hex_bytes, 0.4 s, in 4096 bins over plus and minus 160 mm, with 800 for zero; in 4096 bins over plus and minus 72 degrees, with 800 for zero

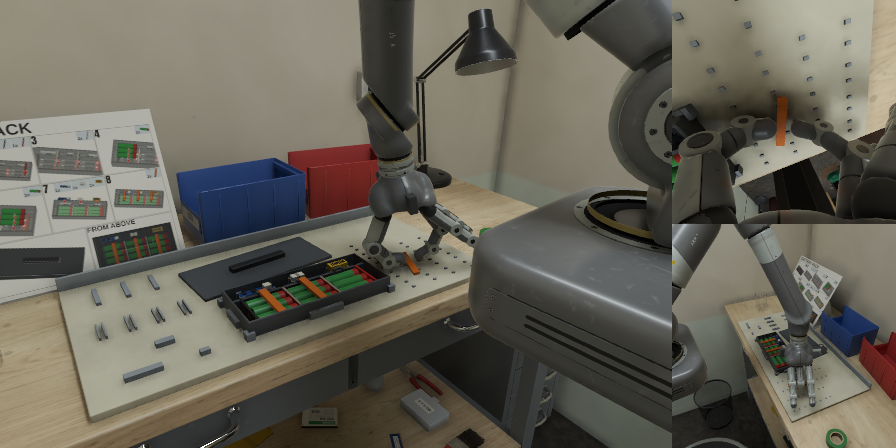R 139 413 812, 20 98 4, 96 -21 21, 15, tips 0 -21 158, 30 125 157, 0 18 160, -30 123 159. Base. Camera 436, 0 39 92, 100 -1 0

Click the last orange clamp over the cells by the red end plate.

8037FA809800800800F6F80083D8048008008008007C9801800800800800800800
